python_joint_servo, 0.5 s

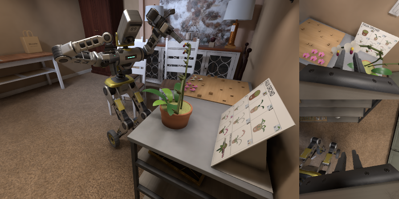R joints 147 73 -112 130 -64 101 26, 303 -279 978, 14 0 -99, 49 -87 7, 19. L joints 133 -7 -102 50 -100 97 78, 570 17 1172, 70 39 -60, 49 -87 1, 26. Torso joints 263. Base. Camera 1086 -712 1244, -64 61 -46, 69 73 0
right.servo_j([2.570, 1.281, -1.961, 2.265, -1.115, 1.756, 0.460])
right.gripper.move(0.019)
left.servo_j([2.316, -0.129, -1.780, 0.869, -1.743, 1.685, 1.354])
left.gripper.move(0.026)
torso.move(0.263)
base.move(0.000, 0.000, 0.000)

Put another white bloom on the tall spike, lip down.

right.servo_j([2.569, 1.281, -1.962, 2.266, -1.116, 1.755, 0.460])
left.servo_j([2.347, 0.287, -1.737, 1.379, -1.593, 1.746, 1.438])
